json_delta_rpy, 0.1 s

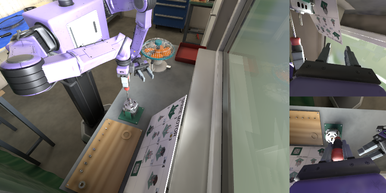R 387 -68 226, 0 0 -100, -36 93 0, 30. L 444 68 174, 80 -60 -6, 60 80 -1, 46. Base. Camera 721 -513 755, -29 58 -76, 89 46 1

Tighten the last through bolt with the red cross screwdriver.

{"right": {"position": {"x": -0.1, "y": -0.8, "z": -0.5}, "rotation": {"roll": 0.1, "pitch": 0.1, "yaw": -11.9}, "grip": 0.00}}
